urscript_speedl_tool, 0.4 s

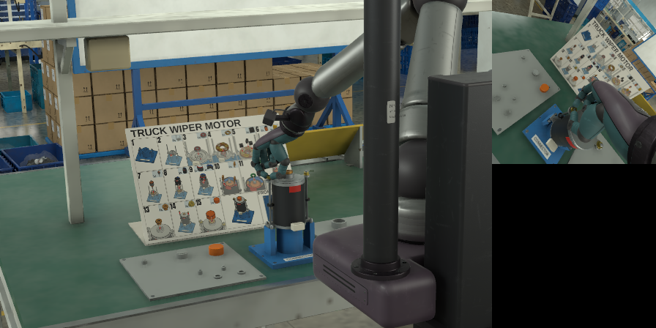R 37 484 1784, -2 100 1, -69 -2 72, 1, tips 16 34 106, 19 56 108, 7 44 64, -10 42 58, -22 41 52. Base. Camera 662, -1 24 97, 100 3 0

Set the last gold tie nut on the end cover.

speedl(in_tool([-0.001, -0.001, -0.002, -0.02, -0.01, 1.27]), a=5)
rq_move(255)
set_thumb([0.000, 0.000, 0.000])
set_index([0.000, 0.000, 0.000])
set_middle([0.000, 0.000, 0.000])
set_ring([0.000, 0.000, 0.000])
set_little([0.000, 0.000, 0.000])
set_base([0.000, 0.000, 0.000])
